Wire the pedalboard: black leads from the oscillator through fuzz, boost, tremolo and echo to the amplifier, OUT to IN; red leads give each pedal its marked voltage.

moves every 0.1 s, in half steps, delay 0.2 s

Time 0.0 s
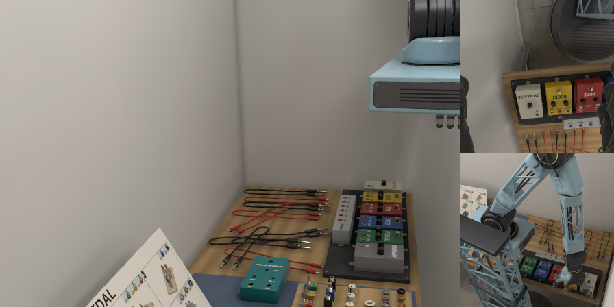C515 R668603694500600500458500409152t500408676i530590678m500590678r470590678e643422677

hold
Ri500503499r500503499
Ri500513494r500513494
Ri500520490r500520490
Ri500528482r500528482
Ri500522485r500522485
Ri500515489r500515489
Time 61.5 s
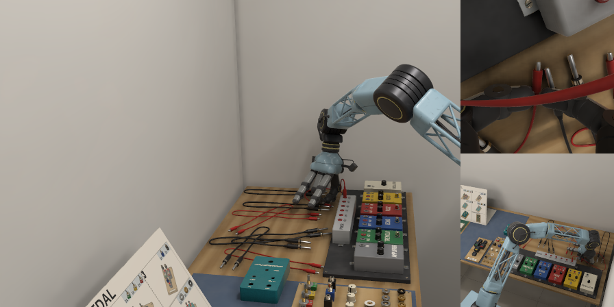C515 R571678712485598484433479429004t500485658i530624658m500512660r470625657e607569618

R504502505505500496500
R505502507507500495500m500501501
R505502507505500496500
R506502508505500496500
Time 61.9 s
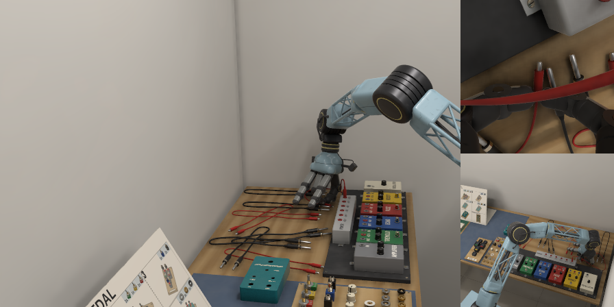C515 R572678713487598486433481429004t500485658i530624658m500512660r470625657e607569617

R506502508505500496500
Rm500501500
hold
Rm500500499
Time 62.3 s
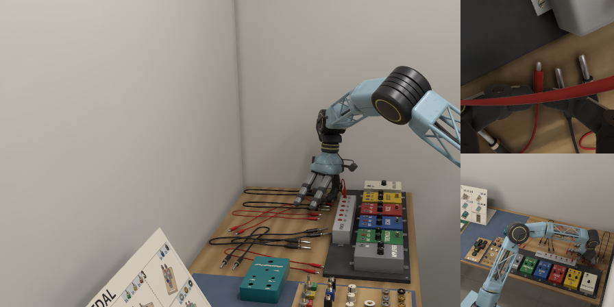C515 R573678714490599489432485428004t500485658i530624658m500513661r470625657e606570616

hold
hold
R499500498
R497500497t500501500m500499500
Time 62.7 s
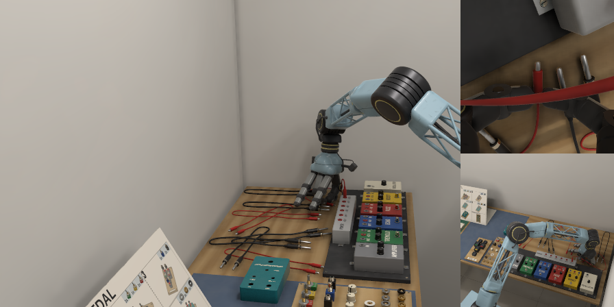C515 R573678714490599490432486428005t500485658i530624658m500513660r470625657e605570616

Rt500505500m500495500
R499500498
Rt500501500m500499500
Rt500503498i500498501m500495497r500497502
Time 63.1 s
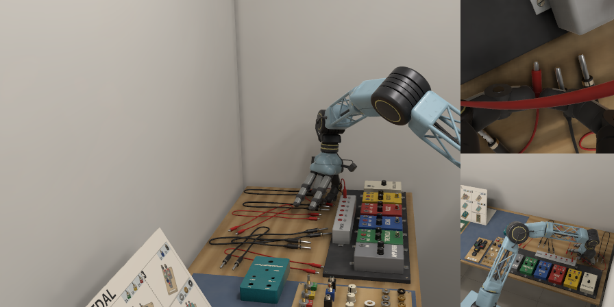C515 R572678714490599490432486428003t500486658i530624658m500512660r470625657e605570616

Rt500504497i500493506m500492496r500492506
Ri500490508r500492506
Ri500492506r500492506
Ri500494504m500493496r500492506
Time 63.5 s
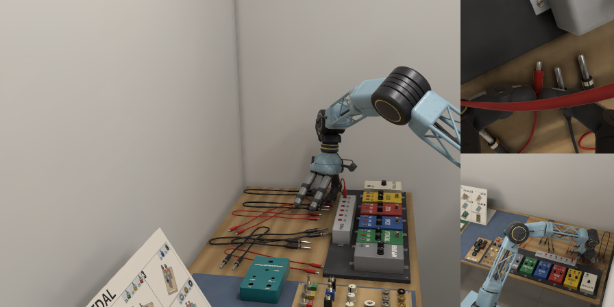C515 R572678714490599490432486428003t500486658i530620662m500512661r470621660e605570616

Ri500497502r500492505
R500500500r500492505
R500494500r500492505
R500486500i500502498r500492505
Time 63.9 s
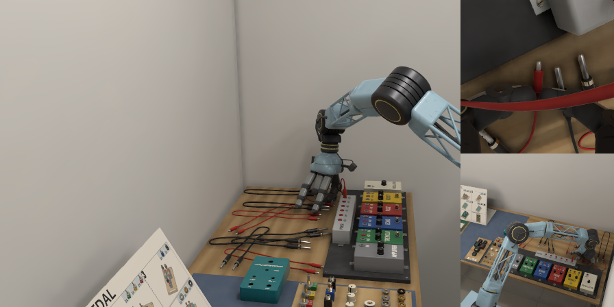C515 R572678714490599489432486428003t500486658i530606671m500512661r470612667e605570616

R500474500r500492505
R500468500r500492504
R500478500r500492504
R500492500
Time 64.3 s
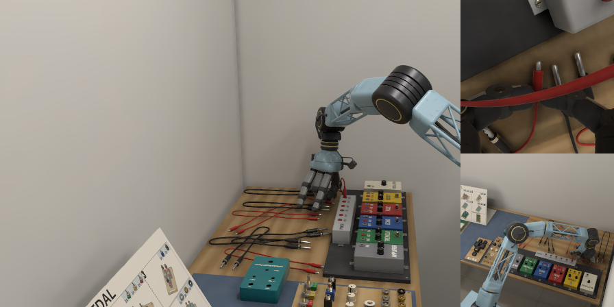C515 R572675714490599490432486428002t500486659i530603673m500512661r470602672e606569615

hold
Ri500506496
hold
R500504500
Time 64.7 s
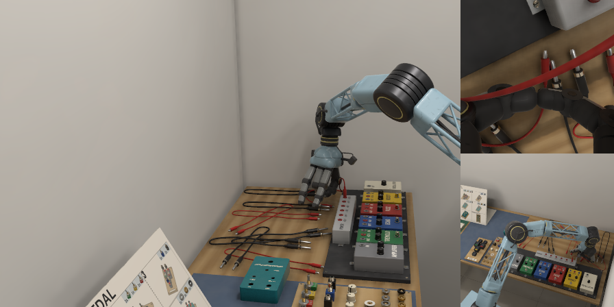C515 R572672714490599490432486428000t500489657i530602674m500508658r470595676e607568615

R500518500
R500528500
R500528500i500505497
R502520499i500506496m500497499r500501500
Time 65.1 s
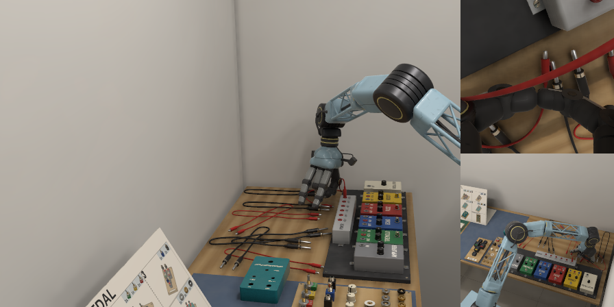C515 R572674714490599490432486428000t500489657i530603673m500508658r470595676e606569615

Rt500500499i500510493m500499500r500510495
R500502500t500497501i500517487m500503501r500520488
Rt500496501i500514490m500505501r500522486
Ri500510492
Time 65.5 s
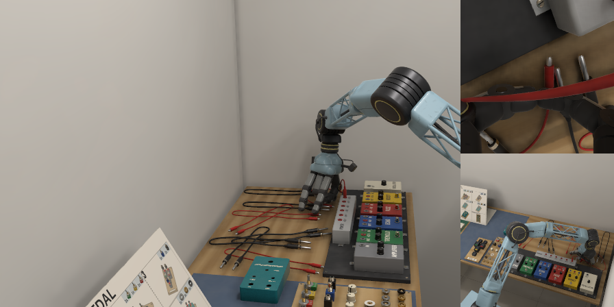C515 R573678714490599489432486428000t500489657i530607671m500508659r470597675e605570616

Ri500505496m500503501r500512491
Ri500506494r500508493
hold
Ri500503497
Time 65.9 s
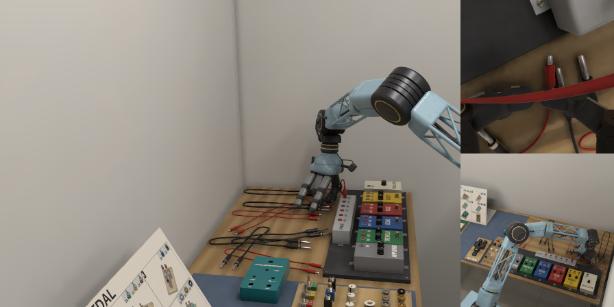C515 R572678714490599490432486428004t500485658i530619662m500513660r470619662e605570616

Ri500505496
hold
Rm500501500
Ri500501499
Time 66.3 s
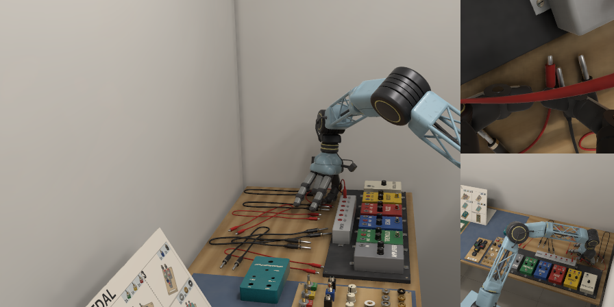C515 R572678714490599490432486428005t500485658i530621660m500513660r470624657e605570616

hold
Rm500501501
hold
R500492500
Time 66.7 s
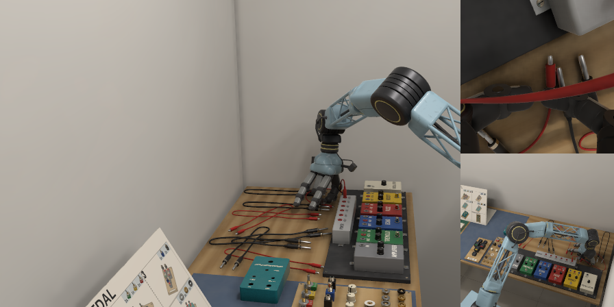C515 R572678714490599490432486428005t500485658i530625657m500513660r470624657e605570616

R500480500
R500464500
R502452499m500500499
R502466499
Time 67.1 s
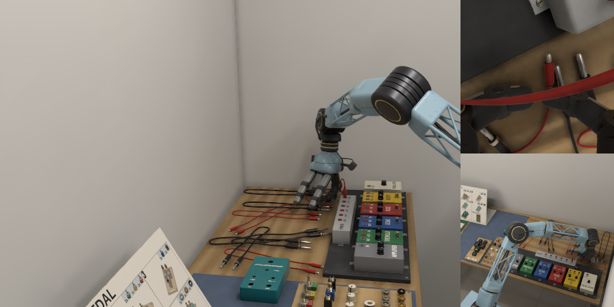C515 R572676714490599490432486428006t500485658i530625657m500514661r470624657e606570615

R499486498
hold
hold
R496514484495488504500m500499500
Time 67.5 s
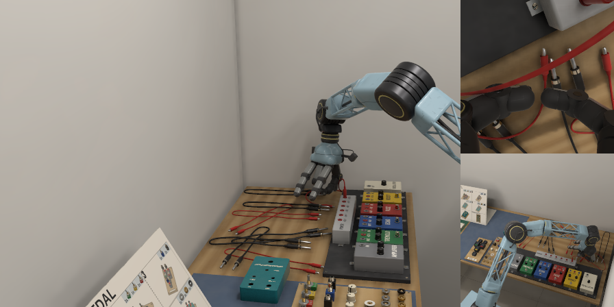C515 R573670714490599490432486428006t500485658i530625657m500514660r470624657e607567614

R490530472490478508500t500501499i500499501m500498499r500500501
R493532479492484508500t500503499i500495504m500495498r500497503
R500526494t500501500i500500499m500500501r500500501
R502514499500498500500i500501499m500501501
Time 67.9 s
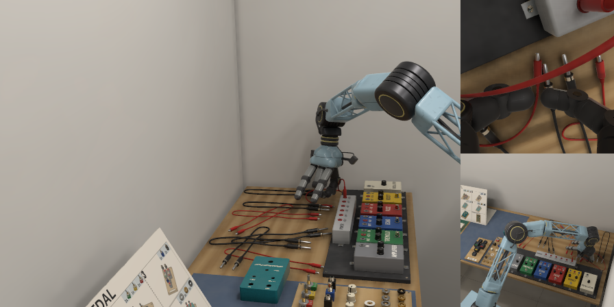C515 R571673710488598485439481423005t500485658i530625657m500513660r470625656e608567615

Rt500499501r500504496
hold
hold
Rr500504496
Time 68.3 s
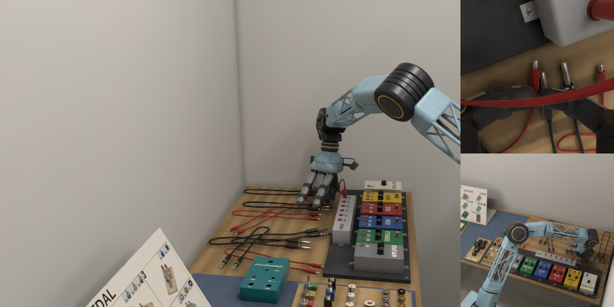C515 R571676709488598484441480422003t500486658i530624657m500513660r470622659e607568616

R500504500
R500510500498500501500
R500512500
R500512500
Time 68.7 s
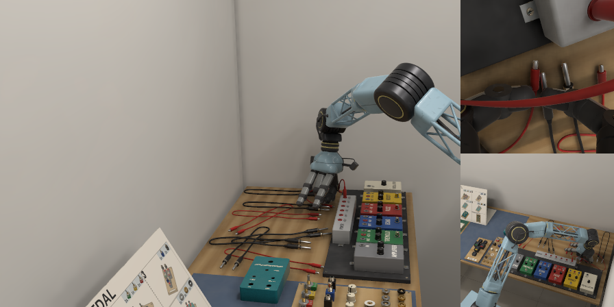C515 R571677709488598484441480422004t500486658i530625657m500513660r470622660e607568616

R500512500
R500498500m500500501
hold
Rm500500502
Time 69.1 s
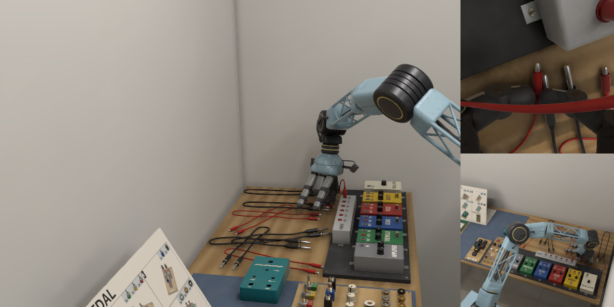C515 R571678709487598483441479422004t500486658i530625657m500512658r470622660e607569617

Rm500500501
hold
hold
R501502502501500497500
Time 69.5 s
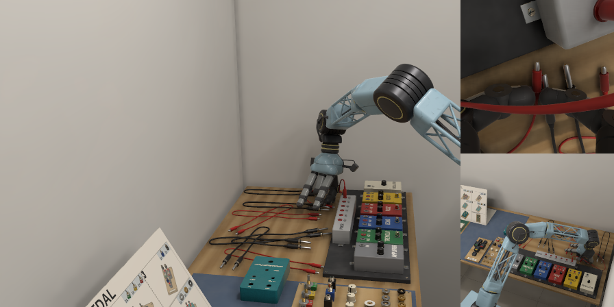C515 R571678709487598483441479422004t500486658i530625657m500512660r470622660e607569617

R504502505505500496500
R505502507507500495500
R508502508508500494500
R506504510508500494500
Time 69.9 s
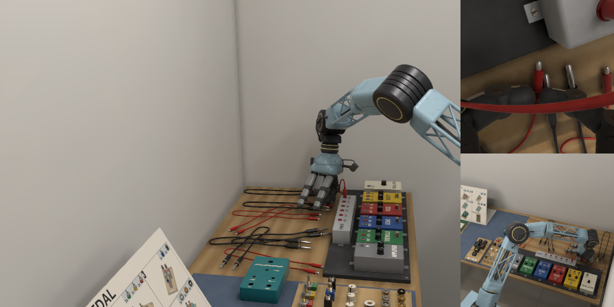C515 R572678710489598485441482421004t500486658i530625657m500512660r470622660e607569616

R506502508
R503502503504500498500m500500499
hold
hold
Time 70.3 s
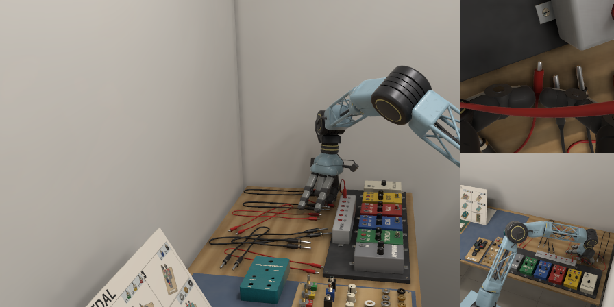C515 R573678712492599490441487421004t500486658i530625657m500513661r470622660e605569615

R501500502
hold
hold
R503500497
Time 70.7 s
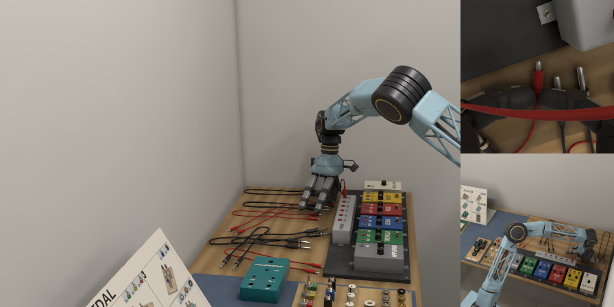C515 R573678712492599490441488420004t500486658i530624657m500512660r470622660e605569614

R504498494
R502498495
hold
hold
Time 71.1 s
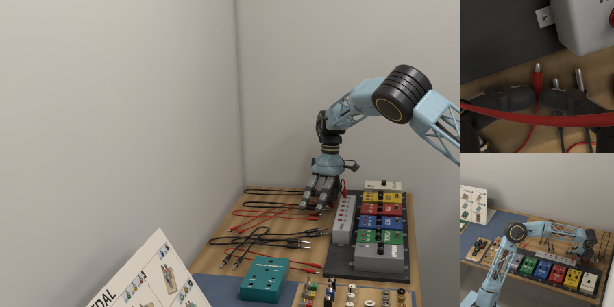C515 R574678711492599491441488420004t500486658i530624657m500512660r470622660e605569613

Rm500500501
Rt500502500m500499501r500503497
Rt500505500m500496501
Rm500495500
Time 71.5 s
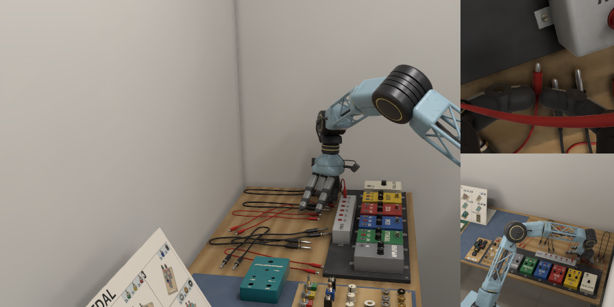C515 R574678711492599490441488420004t500486658i530624657m500512660r470622660e605569613

R499502498t500501499m500497498
Rt500504497i500496504m500493496r500501499
Rt500506496i500493506m500490494r500497502
R500500500i500493506r500493505
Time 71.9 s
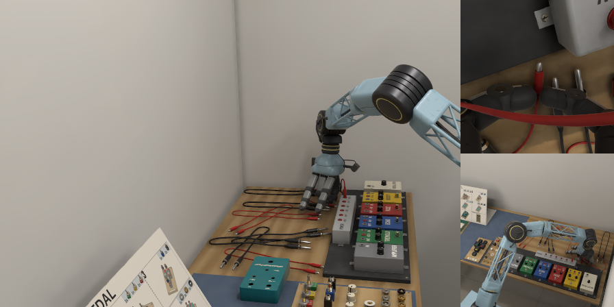C515 R574678711492599491441488420002t500486659i530624657m500512661r470621661e605569613

R500494500i500492506r500493505
R500486500i500492506r500496503
R500474500i500492506r500499500
R500468500i500492505r500501499
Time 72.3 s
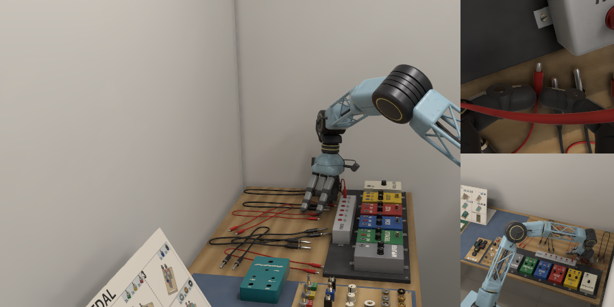C515 R574678711493599490441488420002t500486659i530616664m500512661r470608670e605568613

R500476500i500492505r500501499
Ri500493504
Ri500493504
hold
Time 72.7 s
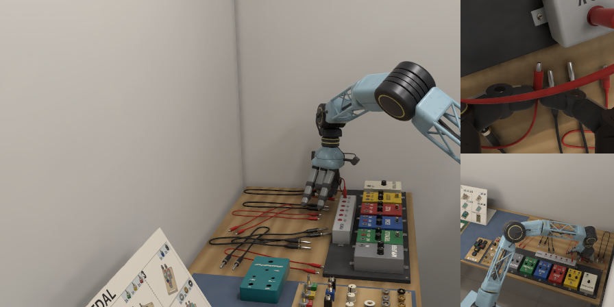C515 R574672711492599491441488420002t500486659i530606671m500512661r470604673e607567612

R500496500i500495503
R498480496
R496458491i500497501m500491495
R494442481501496508500t500506497i500499500
